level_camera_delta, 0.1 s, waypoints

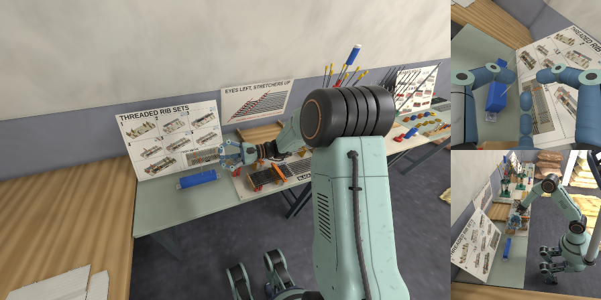R -25 447 407, -99 10 -10, -11 -13 99, 31, tips 0 -23 133, 20 12 133, -21 12 133. Base. Head -18 45. Camera 586, 0 71 71, 100 0 0

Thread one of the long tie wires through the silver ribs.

R474510502487514510500t500500500i500500500m500500499 B499499500 E505500
